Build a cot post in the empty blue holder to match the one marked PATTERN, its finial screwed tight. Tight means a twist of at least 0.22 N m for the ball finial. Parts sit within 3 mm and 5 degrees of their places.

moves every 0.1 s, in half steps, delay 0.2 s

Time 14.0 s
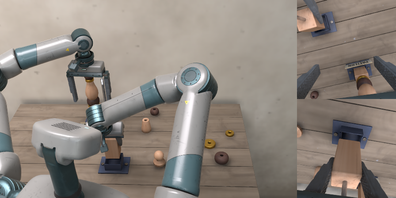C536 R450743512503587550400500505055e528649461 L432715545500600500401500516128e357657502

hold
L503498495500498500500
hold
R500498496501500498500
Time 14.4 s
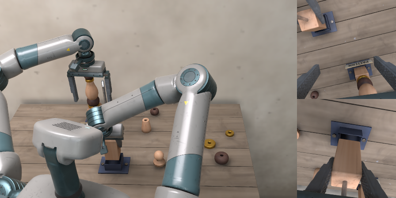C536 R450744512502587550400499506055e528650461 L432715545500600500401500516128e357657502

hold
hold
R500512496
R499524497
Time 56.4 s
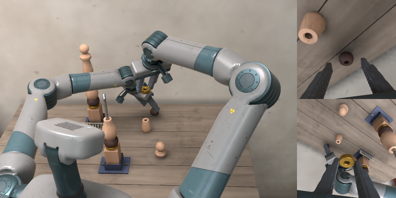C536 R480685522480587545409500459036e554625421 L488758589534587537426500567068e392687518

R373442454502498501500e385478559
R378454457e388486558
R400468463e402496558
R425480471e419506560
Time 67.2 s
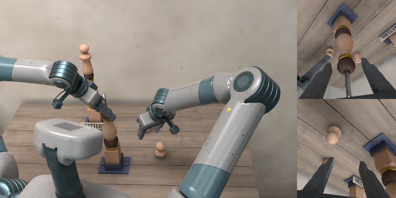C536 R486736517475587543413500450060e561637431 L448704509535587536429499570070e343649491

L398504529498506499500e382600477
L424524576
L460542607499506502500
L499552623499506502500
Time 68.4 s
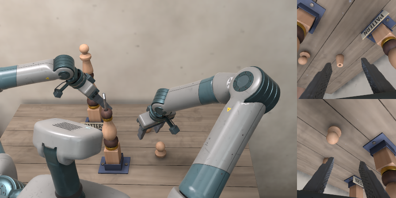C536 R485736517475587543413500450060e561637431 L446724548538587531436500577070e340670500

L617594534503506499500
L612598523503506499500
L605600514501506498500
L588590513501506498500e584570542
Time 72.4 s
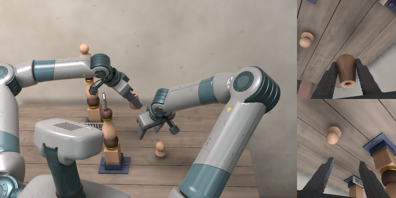C536 R486736517475587543413500450060e561636430 L473720548541586530442500581042e364664508

L465374436e470470476
L466374434500502500500e471470474
L463378430e471474474
L462380425e471476474
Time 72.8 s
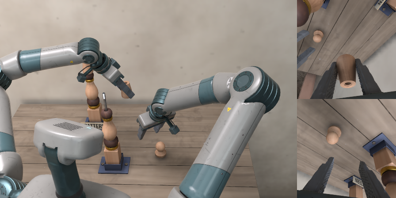C536 R485736517475587543413500450060e561637430 L467699539541586529442500581042e359654501

L456388418e468480475
L456396409e463484475
L455416403e461490476
L457434402e459498479
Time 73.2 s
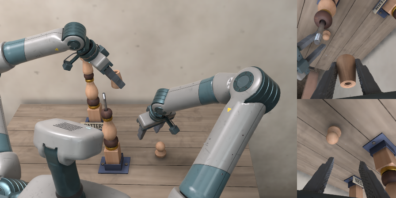C536 R486736517475587543413500450060e561637430 L460681527541586530442500581042e353646493

L463460414e462510487
L471476432e465520498
L484490456e476526508
hold
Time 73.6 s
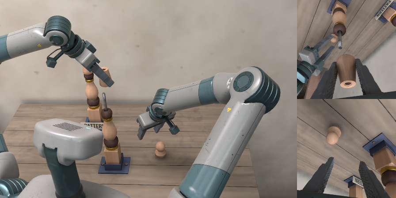C536 R485736517475587543413500450060e561637430 L452673513541586530442500581042e348641487

hold
hold
hold
hold
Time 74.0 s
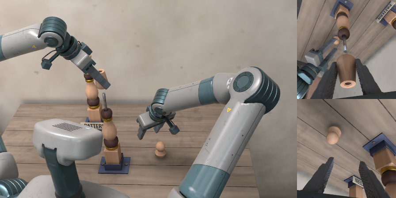C536 R486736517475587543413500450060e561637431 L452672511541587529442500582042e347641486

L502518496500502500500
L504536497
L504544497
L504540497
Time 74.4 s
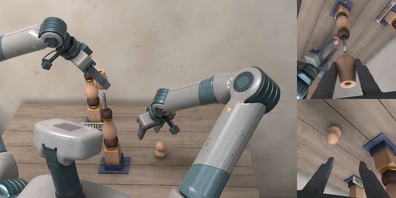C536 R486736517475587543413500450060e561637431 L452674511541587529443500582042e347642487

L504532496
L503532495
L504540496e480548526
L503554495e479554528
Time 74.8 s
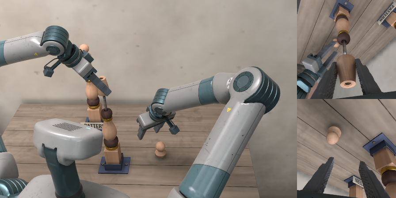C536 R485736517475587543413500450060e561637431 L452681512541587529443500582042e346645489

L503572495e478560531
L503580495e477566533
L504572496
L505556494
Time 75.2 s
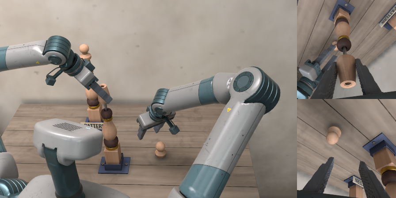C536 R485736517475587543413500450060e561637431 L452691512541587529443500582042e344648491

L504534493
hold
hold
hold
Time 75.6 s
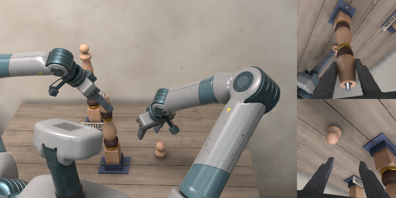C536 R486736517475587543413500450060e561637431 L452698512541587529443500582042e343651492

L504500496
hold
R508506502500500500513 L504500496500500500522
R519516512496500498500
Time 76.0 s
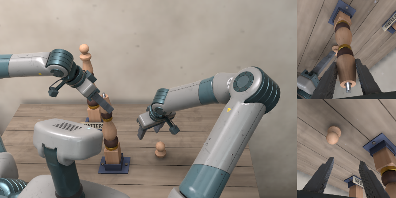C536 R486736517475587543413500450060e561637431 L452698512541587529443500582042e343651492

R528524521490498493500 L496496489
R534530522479496487500 L481488479
R533532519473494482500 L458480468
R531532513468494479500e450562600 L433474455
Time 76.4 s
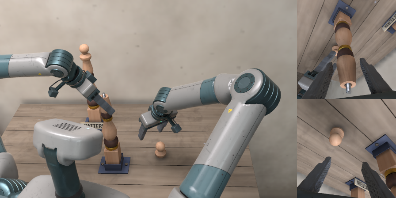C536 R489739520477589539414500449073e562640434 L451698511541587529443500582064e342651492

R530532511464494478500e436560605 L411472455
R529532510464494478500e426560606 L394474462
R526536506462492477500 L385476476
R523540503465492476500 L379482486e390586456
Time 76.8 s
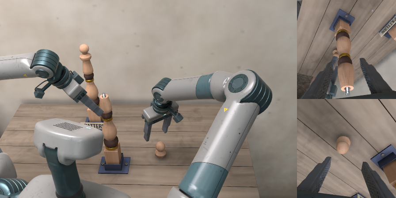C536 R494744523487597520416500446073e558646443 L438694505541586529443499582064e330654486

R519542498471494478500 L383486493e397590455
R513542496479496483500 L390488496e410588457
R509534496487498489500 L410492497e429580467
L431492499
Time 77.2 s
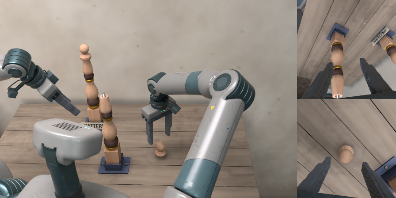C536 R496750523498600502418500443073e550650452 L418692504541586529443500582064e314664477

L456494498
L479496498
hold
hold
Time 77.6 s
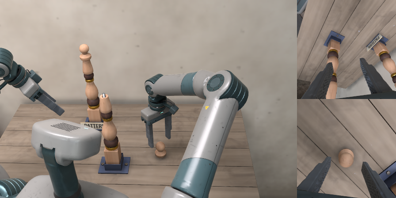C536 R497752523500600500418500442073e549652454 L408691505541586529443500582064e308669472

hold
hold
hold
hold
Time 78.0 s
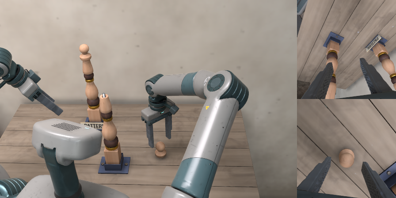C536 R497753523500600500418500443073e548652454 L408691505541587529443500582064e308669472

L505496494
R504502497
L507496495
hold
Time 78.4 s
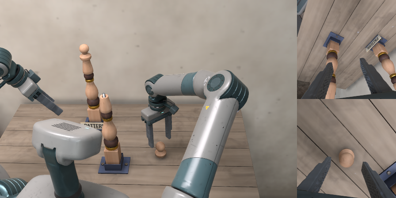C536 R497753523500600500418500443073e548652454 L408691505541587529443500582064e308669472

hold
R502520496
R502540496
R502562496
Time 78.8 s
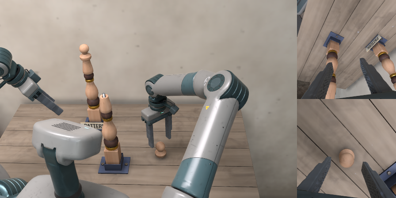C536 R497754523500600500418500443073e548652454 L408691505541587529443500582064e308669472

R504572497
R504570497
R503564495e482586554
R502550496
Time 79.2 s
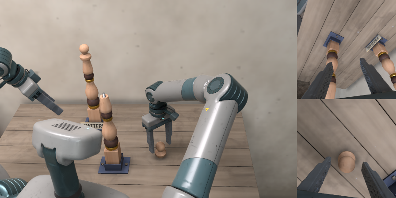C536 R497763523500600499418500443073e549658457 L408691505541587529443500582064e308669472

R502538496
hold
hold
R504504497
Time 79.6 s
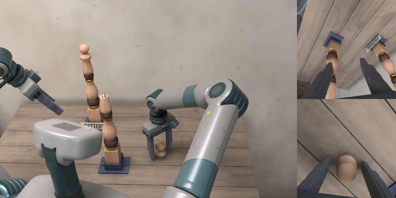C536 R497770523500600500418500443073e550663459 L408691505541587529443500582064e308669472

R504502497502500501460
R504502497502500501460
R504502497500500500460
R502500496500500500460
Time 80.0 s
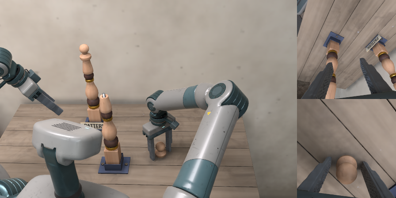C536 R497770523500600500418500442046e551664459 L408691505541587529443500582064e308669472

R502498496501500498490
R502482496501500498490
R501460498501496498490
R496426496500484500500
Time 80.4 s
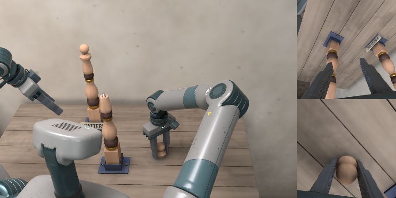C536 R497770523500600500418500442046e551663459 L408691505541587529443500582064e308669472

R490398493500472500500e467490512
R481376488500462500500e462480510
R473362487500456500500e454474511
R466358483500452500500e448474514
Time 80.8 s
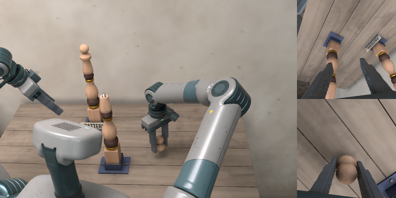C536 R495756522500600500426500433046e551657455 L408691505541587529443500582064e308669472

R462356481500450500500e443476516
R459358479500450500500e436478520
R459358479500452500500e433480522
R457358478498452499500e427482526
